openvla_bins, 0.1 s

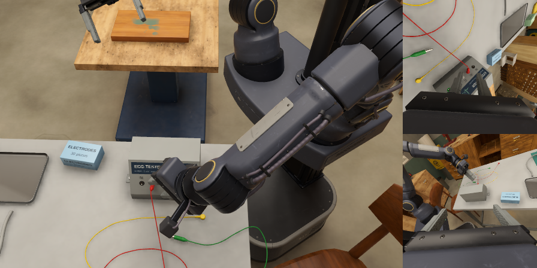R -192 -250 818, 37 93 -5, -91 38 15, 110. L -86 112 743, -53 14 84, -63 -73 -28, 31. Camera 761, 0 -61 -79

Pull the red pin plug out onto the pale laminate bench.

128 128 128 128 128 128 255 127 128 134 128 128 128 71
